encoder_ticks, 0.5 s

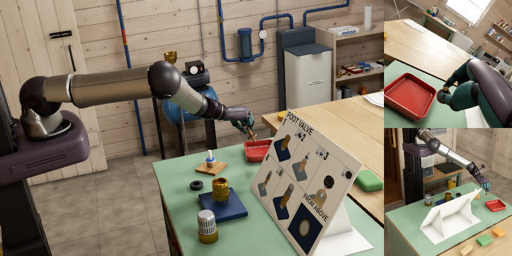R joints 30 88 57 85 21 -51 -61, 716 53 146, 42 4 -91, 88 -27 39, 2, tips 15 34 124, 16 57 126, 6 45 63, -10 42 56, -22 42 51. Torso joints 895. Camera -14 -1262 805, 33 86 -39, 91 -40 -12
2387,3047,2701,3010,2288,1463,1350,2,15,34,124,16,57,126,6,45,63,-10,42,56,-22,42,51,895

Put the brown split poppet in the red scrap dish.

2275,3144,2667,2801,2132,1592,1367,0,16,47,120,18,45,122,6,45,63,-10,42,57,-22,42,51,897
